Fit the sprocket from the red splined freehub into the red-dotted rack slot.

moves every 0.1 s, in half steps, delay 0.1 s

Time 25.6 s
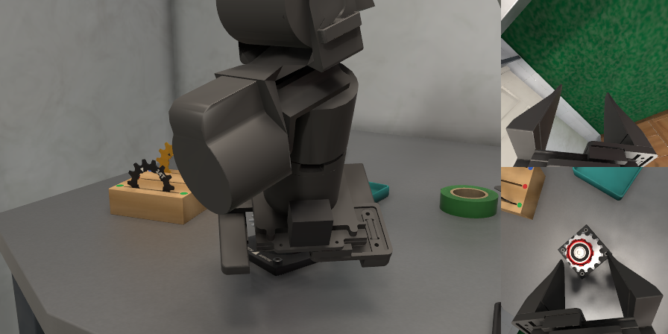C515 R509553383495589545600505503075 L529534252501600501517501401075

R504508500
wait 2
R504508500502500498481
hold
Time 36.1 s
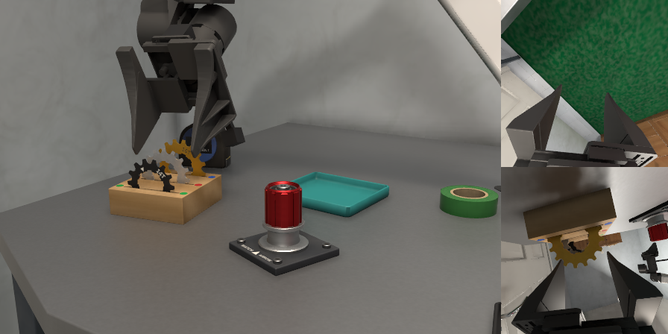C515 R475538423463547420591500458075 L529534252501600501517501401075

R548384494500496532500
R557398489500498530500
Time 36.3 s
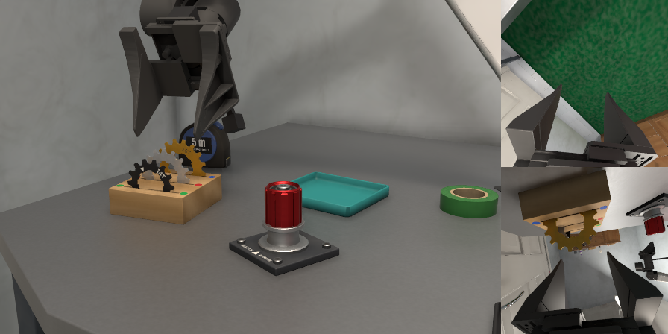C515 R476531423462546420591504459075 L529534252501600501517501401075

R555426487499498524500
R541454489500500518500
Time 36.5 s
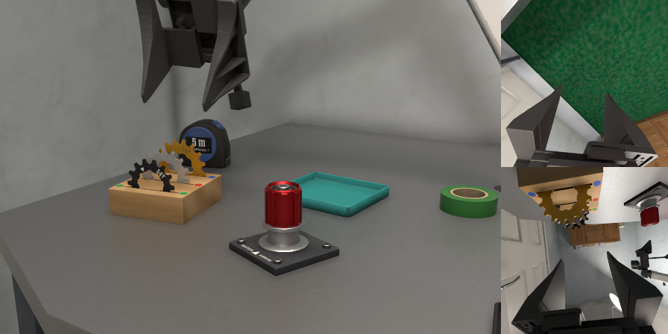C515 R480523423458543420590512459075 L529534252501600501517501401075

R526472495500500514500
hold
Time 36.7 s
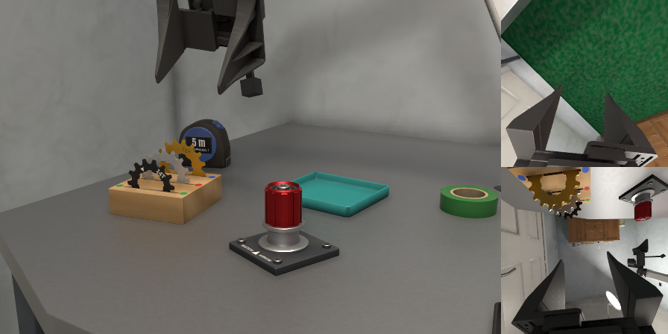C515 R484519422457542420590515459075 L529534252501600501517501401075

hold
hold
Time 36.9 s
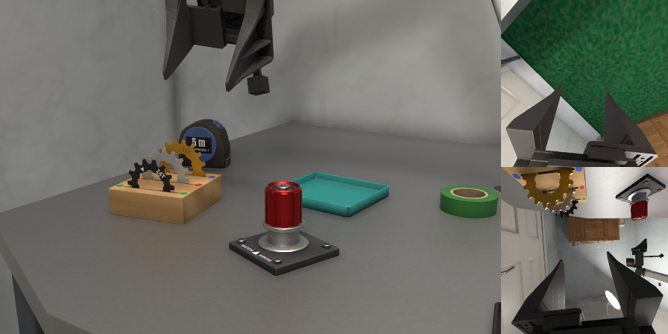C515 R485519422456541420590516459075 L529534252501600501517501401075

hold
hold
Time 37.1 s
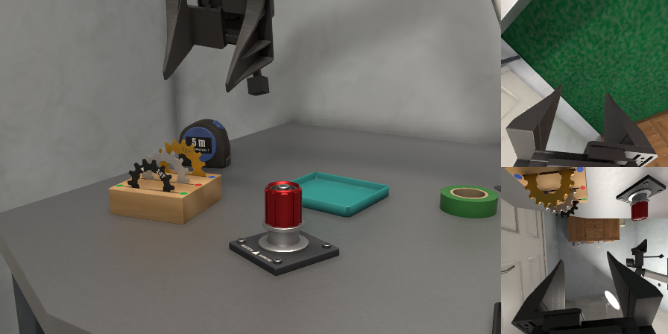C515 R485519422456541420590517459075 L529534252501600501517501401075

R502486500499500508500
hold
hold
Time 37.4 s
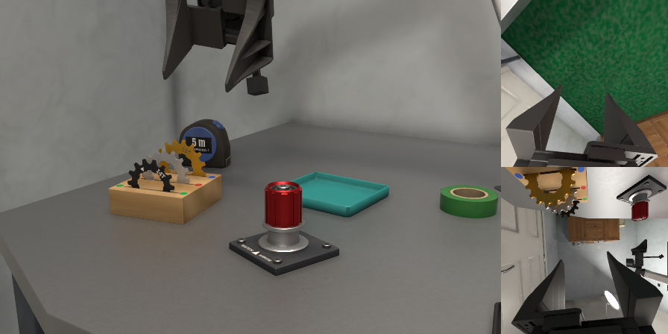C515 R485519422456541420590517459075 L529534252501600501517501401075

R502484500
hold
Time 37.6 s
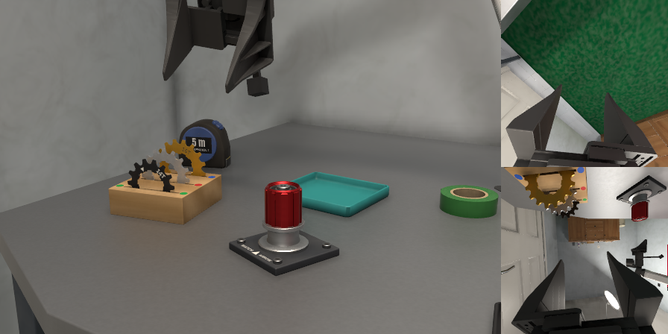C515 R485519422456541420590517459075 L529534252501600501517501401075

hold
hold
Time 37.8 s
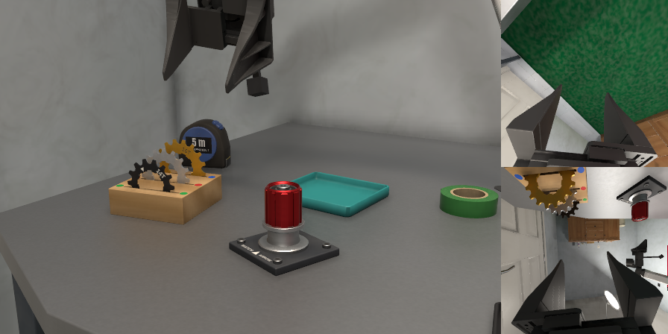C515 R485519422456541420590517459075 L529534252501600501517501401075

hold
hold
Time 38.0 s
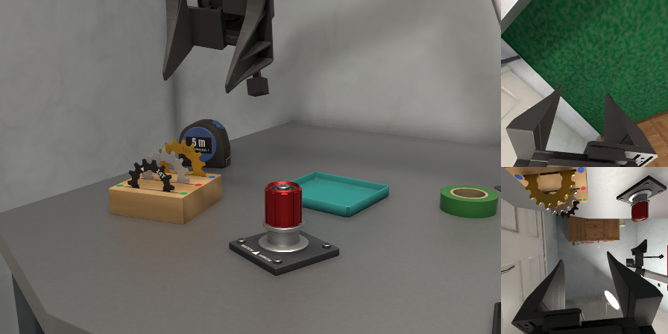C515 R485519422456541420590517459075 L529534252501600501517501401075

hold
hold
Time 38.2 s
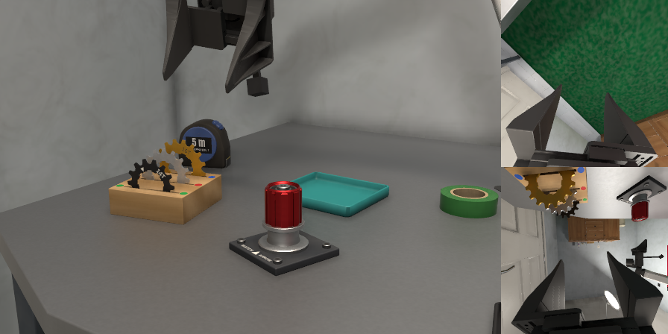C515 R485519422456541420590517459075 L529534252501600501517501401075

done
